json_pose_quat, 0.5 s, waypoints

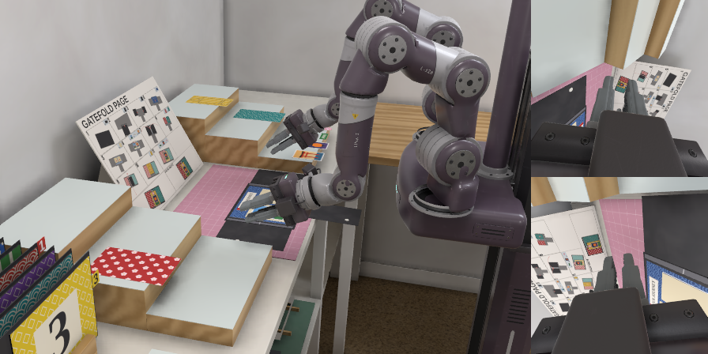R 501 -179 102, 79 3 -61, -61 -2 -79, 12. L 449 268 130, 90 0 -43, 43 0 90, 17. Base. Camera 161 1339 713, 21 -89 -41, -97 -24 2
{"right": {"position": [0.501, -0.179, 0.102], "rotation": [0.319, -0.643, 0.625, -0.308], "gripper": 0.012}, "left": {"position": [0.449, 0.268, 0.130], "rotation": [0.379, 0.598, 0.597, 0.379], "gripper": 0.017}, "base": [0.000, 0.000, 0.000]}

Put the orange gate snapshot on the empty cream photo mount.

{"right": {"position": [0.337, -0.293, 0.136], "rotation": [0.411, -0.571, 0.580, -0.410]}, "left": {"position": [0.449, 0.267, 0.130], "rotation": [0.378, 0.598, 0.597, 0.379]}}
